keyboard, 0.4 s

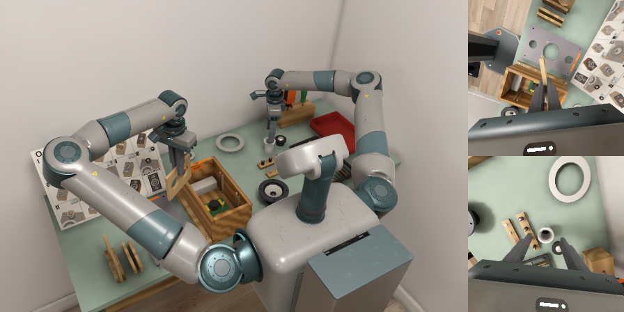R 177 1082 1323, 0 100 0, -1 0 100, 75. L -164 934 945, 0 100 0, -89 0 46, 8. Base. Camera 1990, 1 68 74, 100 -2 0

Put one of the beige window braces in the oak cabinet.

L> d43 w48 e16 x3
